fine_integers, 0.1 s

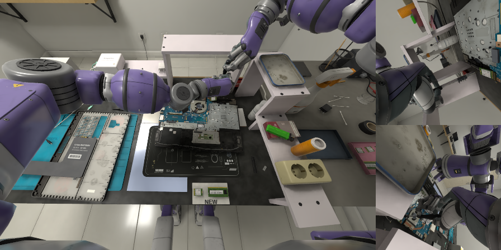R 543 -140 214, 10 56 -82, -99 15 -2, 6, tips 15 36 123, 24 56 125, 6 58 125, -10 43 55. L 552 -139 151, 92 -33 -21, 33 94 -4, 0, tips 18 -38 105, 19 -55 108, 7 -45 63, -10 -42 56. Base. Head 0 63. Camera 164 0 502, 45 0 -89, 0 -100 0
54278,-13958,21410,-17160,19864,5173,602,1481,3586,12349,2375,5592,12501,562,5784,12473,-1022,4291,5547,55250,-13857,15099,2718,17662,-2796,0,1753,-3827,10513,1898,-5528,10802,682,-4451,6321,-989,-4227,5640,0,0,0,-14,10986

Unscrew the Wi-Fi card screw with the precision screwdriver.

54278,-13853,21913,-17157,19833,5196,0,1577,5334,11726,2140,4561,12094,535,4623,11873,-1020,4294,5541,55250,-13856,15598,2727,17667,-2781,6,2149,-6300,8670,2598,-2828,8302,682,-4551,6221,-989,-4327,5540,2,-1,-1,-20,10968
